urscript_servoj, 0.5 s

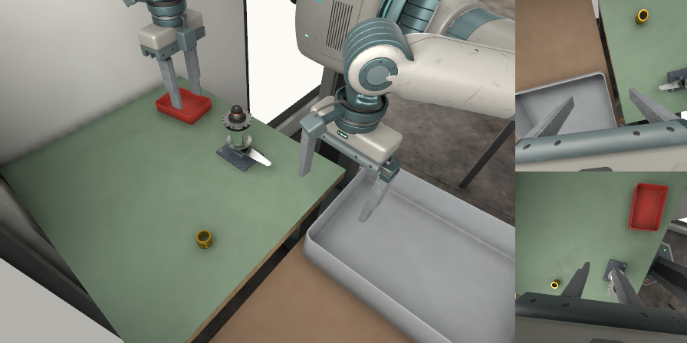R joints 112 17 -97 90 -70 89 -32, 599 -18 1059, 0 0 -100, -97 -24 0, 52. L joints 106 61 -92 110 -78 98 -130, 541 365 1022, 0 0 -100, 0 -100 0, 128. Torso joints 646. Base. Camera 867 521 1459, -44 -49 -75, -74 67 -1
servoj([1.9487, 0.2908, -1.6937, 1.5769, -1.2162, 1.5566, -0.5528]) # right
rq_move(151) # right
servoj([1.8525, 1.0610, -1.6065, 1.9213, -1.3692, 1.7185, -2.2683]) # left
rq_move(0) # left
set_torso([0.646])
set_base([0.000, 0.000, 0.0000])

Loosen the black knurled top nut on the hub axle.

servoj([2.1339, 0.2120, -1.8039, 1.6885, -1.0359, 1.4290, 0.7035]) # right
servoj([1.8533, 1.0605, -1.6061, 1.9187, -1.3689, 1.7195, -2.2702]) # left
set_base([0.000, 0.000, -0.0001])
